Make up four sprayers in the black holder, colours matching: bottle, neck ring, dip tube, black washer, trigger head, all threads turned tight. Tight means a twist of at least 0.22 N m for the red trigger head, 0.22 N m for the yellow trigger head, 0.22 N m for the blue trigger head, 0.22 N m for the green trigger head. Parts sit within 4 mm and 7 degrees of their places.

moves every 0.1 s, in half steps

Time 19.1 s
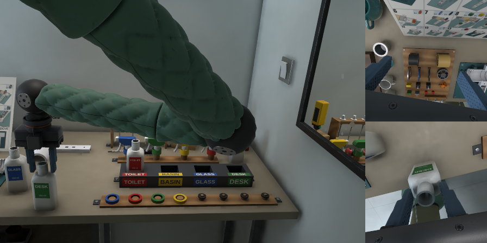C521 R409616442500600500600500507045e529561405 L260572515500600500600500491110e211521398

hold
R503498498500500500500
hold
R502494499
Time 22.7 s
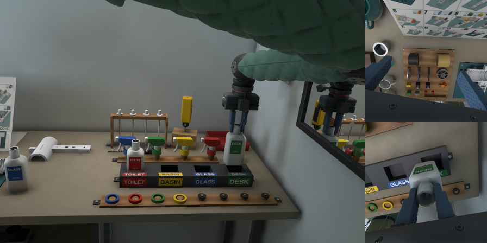C521 R552598493499600500600501509026e575511372 L260572515500600500600500491110e211521398

R529512509
R510510503
R499506498
R498502497
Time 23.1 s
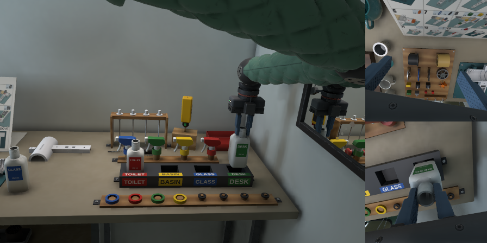C521 R558601495500600500599500510026e574511373 L261572515500600500600500491110e210521398

hold
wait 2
R499496498
hold
R496496501
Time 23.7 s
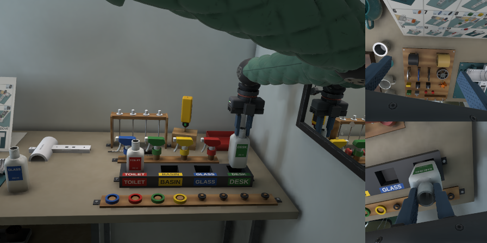C521 R558601495500600500599500510026e574511373 L261572515500600500600500491110e211521398

hold
hold
hold
R499506496
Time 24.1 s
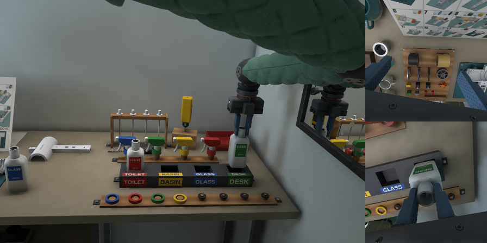C521 R557602495500600500599500510026e574511373 L260572515500600500600500491110e210521398

R498516494
R498528497
R499536498
R500538497
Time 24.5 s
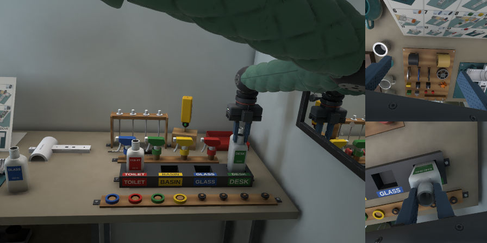C521 R557609495500600500599500510026e573514374 L260572515500600500600500491110e210521398

R500532497
R498526497
R499516498
R500506497
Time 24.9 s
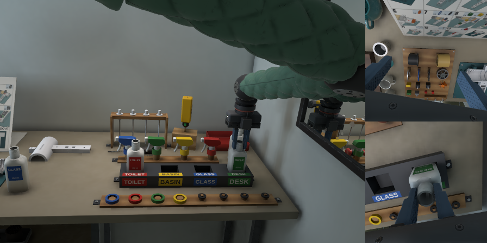C521 R557614495500600500599500510026e572517375 L261572515500600500600500491110e210521398

hold
hold
hold
R499496498500500500516
hold
